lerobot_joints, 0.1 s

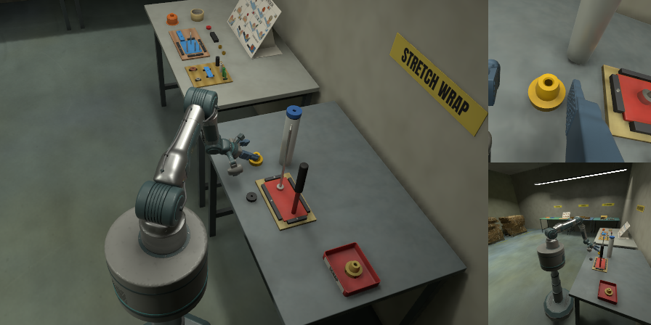R joints -38 71 90 -110 48 -21, 670 274 70, 79 -27 -55, -33 -94 -1, 86. Torso joints 478. Base. Camera -344 -797 1551, 46 52 -72, 79 -61 6
{"j1.pos": -37.6, "j2.pos": 71.1, "j3.pos": 89.8, "j4.pos": -110.1, "j5.pos": 47.8, "j6.pos": -20.9, "grip.pos": 95, "t1.pos": 478.4, "forward.pos": 0.0, "left.pos": 0.0, "turn_left.pos": 0.0}

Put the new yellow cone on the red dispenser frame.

{"j1.pos": -37.4, "j2.pos": 71.1, "j3.pos": 90.0, "j4.pos": -110.5, "j5.pos": 47.8, "j6.pos": -20.6, "grip.pos": 95, "t1.pos": 478.4, "forward.pos": 0.1, "left.pos": 0.0, "turn_left.pos": 0.0}
